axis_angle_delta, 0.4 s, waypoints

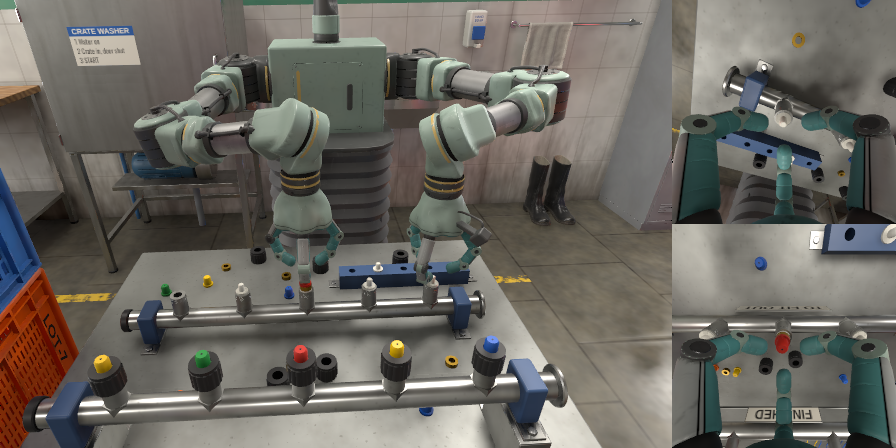R 550 -59 134, 0 0 -100, 50 87 0, 40, tips 0 -28 133, 24 14 133, -24 14 133. L 554 160 121, 0 1 -100, 81 -59 0, 40, tips 0 29 133, 24 -13 133, -24 -13 133. Base. Camera 1141 -34 549, -87 4 -49, 5 100 -1

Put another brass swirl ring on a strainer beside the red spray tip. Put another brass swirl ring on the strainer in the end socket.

right position: -8.1 -2.4 1.5; rotation: 0.00 -0.01 1.00 12.1; gripper: 4.0; thumb: 0.0 0.0 0.0; index: 0.0 0.0 0.0; middle: 0.0 0.0 0.0
left position: 7.2 1.3 -1.2; rotation: -0.06 0.02 1.00 4.2; gripper: 4.0; thumb: 0.0 -0.2 -0.1; index: 0.0 0.0 0.0; middle: -0.1 0.0 0.0
